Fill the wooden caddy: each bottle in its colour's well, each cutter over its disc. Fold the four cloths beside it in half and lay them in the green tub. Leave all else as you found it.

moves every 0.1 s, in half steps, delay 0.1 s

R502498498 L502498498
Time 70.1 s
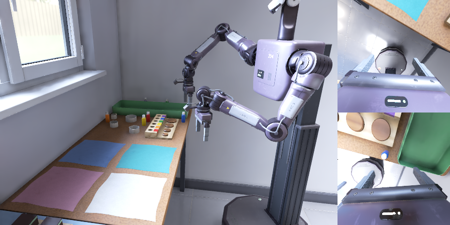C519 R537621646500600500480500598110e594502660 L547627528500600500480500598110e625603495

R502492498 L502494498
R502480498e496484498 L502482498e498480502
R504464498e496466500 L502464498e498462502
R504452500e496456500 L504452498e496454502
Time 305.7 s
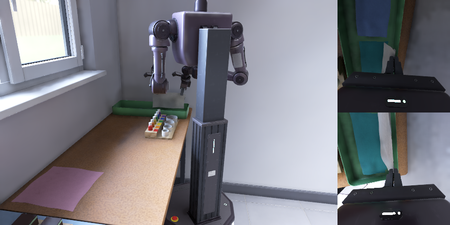C519 R529616688485592536515466593002e621570634 L483616696495594535515466593002e492575587

R504528502 L502528504
R499530490500502500500 L499530492
R498532482 L498532482
R499528478 L497530477
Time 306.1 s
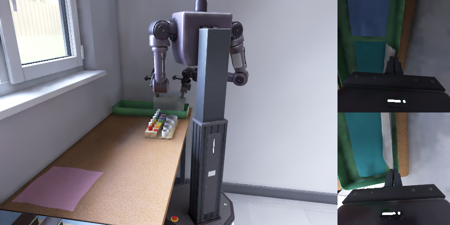C519 R530622690485592536515466593002e620571633 L483622698496594535515466593002e493575588

R497526475 L495528473
R495526473 L495526473
R495526473 L495526473
R497526473 L495526473
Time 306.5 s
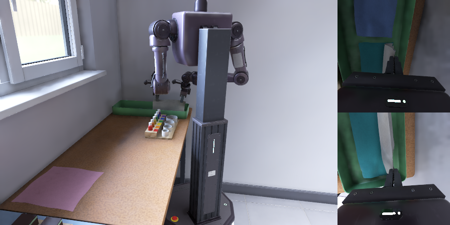C519 R529629685485592536515466593002e621570635 L482629693496593535515466593002e494575583

R497526471 L495526473
R495524471 L495526471e496500479
R495524471 L495524473
R495524471 L495524473
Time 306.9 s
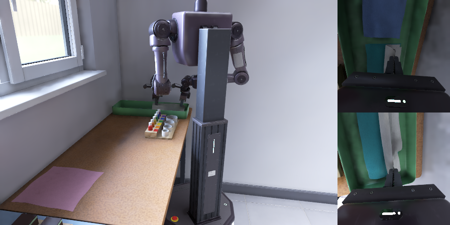C519 R528635679485592536515466593002e622570636 L481635687495593535515466593002e495575578

R495524471 L495524471
R497524471 L495524471
R496520469 L494520469
R496516467 L494516467
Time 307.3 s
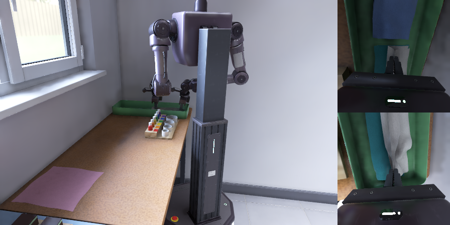C519 R527641673485592536515466593002e621570637 L480640681496593535515466593002e496575573

R496514465 L494514467
R496512467 L494514467
R495510473 L495510473
R496508479 L498506482
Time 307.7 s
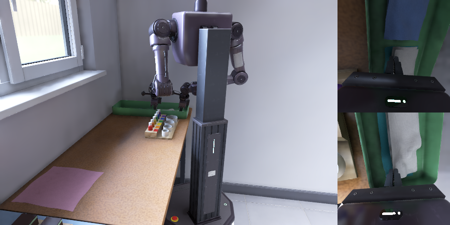C519 R526644666485592536515466593002e619570638 L479644674496593535515466593002e497574567

L499504490
hold
hold
hold
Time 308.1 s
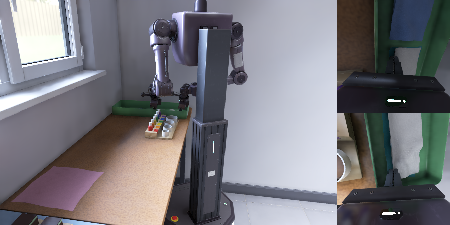C519 R525645664485592536515466593002e618571638 L479645671496593535515466593002e498573565

hold
hold
R502500496
R500500496
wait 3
